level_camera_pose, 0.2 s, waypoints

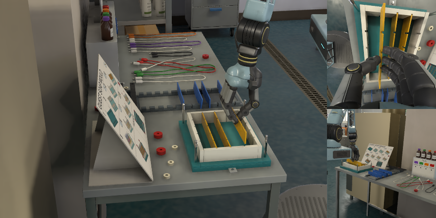R 228 742 1453, -14 99 -5, -98 -14 -11, 0, tips 0 -12 175, 30 9 178, 0 9 178, -30 9 178. Base. Camera 1736, -1 44 90, 100 2 0
R557685613486599495402486489000t500500500i500500500m500500500r500500500 B500500500

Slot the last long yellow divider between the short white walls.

R556686613t500522489i500489496m500489496r500488495
